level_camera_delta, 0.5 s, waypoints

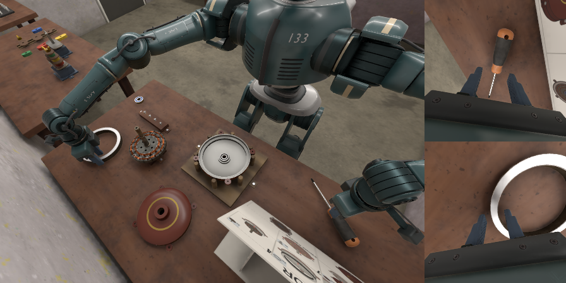R -471 596 364, 0 100 0, -36 0 93, 36. L 304 547 142, 11 99 5, -96 12 -25, 50. Base. Camera 623, -7 82 57, 100 8 0

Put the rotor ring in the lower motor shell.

R500513500500500500464 L500500500 B500500500
